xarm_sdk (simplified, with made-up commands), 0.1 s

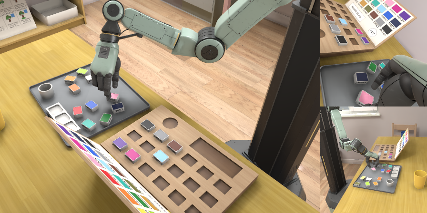R 612 -238 917, 0 0 -100, 71 71 0, 22, tips 19 28 149, 20 85 150, 8 52 89, -13 48 80. Base. Camera 865 564 1607, -36 -64 -68, -87 49 0
arm.set_servo_cartesian([612.1, -238.3, 917.5, 179.9, 0.1, 135.0])
arm.set_gripper_position(161)
arm.move_thumb(19.3, 27.7, 148.8)
arm.move_index(19.8, 84.8, 150.4)
arm.move_middle(8.1, 52.4, 89.5)
arm.move_ring(-13.2, 48.5, 80.2)
base.move(0.0, 0.0, 0.0)

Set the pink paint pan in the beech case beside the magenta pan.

arm.set_servo_cartesian([611.7, -237.0, 903.3, 180.0, 0.1, 135.0])
arm.move_thumb(19.2, 27.6, 148.8)
arm.move_index(19.6, 84.4, 150.3)
arm.move_middle(7.9, 52.8, 89.5)
arm.move_ring(-13.2, 47.8, 79.8)
